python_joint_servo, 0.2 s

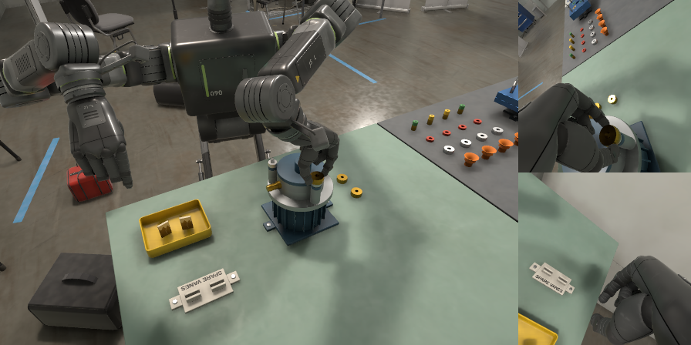R joints 119 50 -79 96 -95 82 -148, 565 -221 1049, 0 1 -100, 97 26 0, 7, tips 15 31 124, 15 63 125, 6 44 74, -10 40 66, -22 39 60. L joints 132 0 -130 55 121 -115 152, 560 126 980, 0 0 -100, 42 -91 0, 13, tips 15 -27 124, 15 -68 126, 6 -44 74, -9 -40 66, -21 -39 59. Torso joints 175. Base. Camera 1037 -51 1417, -76 10 -65, 17 98 -5
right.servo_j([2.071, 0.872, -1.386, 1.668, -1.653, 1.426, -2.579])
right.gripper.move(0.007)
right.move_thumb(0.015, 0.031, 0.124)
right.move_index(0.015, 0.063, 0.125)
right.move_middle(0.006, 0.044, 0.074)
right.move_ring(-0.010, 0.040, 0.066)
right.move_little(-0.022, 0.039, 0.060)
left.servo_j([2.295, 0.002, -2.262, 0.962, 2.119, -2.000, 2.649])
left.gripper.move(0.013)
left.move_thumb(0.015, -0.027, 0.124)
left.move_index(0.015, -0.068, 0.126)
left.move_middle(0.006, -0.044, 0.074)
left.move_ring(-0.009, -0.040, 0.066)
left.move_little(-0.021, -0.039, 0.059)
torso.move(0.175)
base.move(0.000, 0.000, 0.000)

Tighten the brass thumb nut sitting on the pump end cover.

right.move_thumb(0.014, 0.031, 0.125)
right.move_middle(0.006, 0.043, 0.073)
right.move_little(-0.021, 0.039, 0.060)
left.servo_j([2.325, 0.027, -2.246, 1.057, 2.054, -1.942, 2.556])
left.gripper.move(0.000)
left.move_thumb(0.015, -0.030, 0.123)
left.move_index(0.016, -0.063, 0.124)
left.move_middle(0.006, -0.044, 0.072)
left.move_ring(-0.010, -0.040, 0.066)
left.move_little(-0.021, -0.039, 0.058)
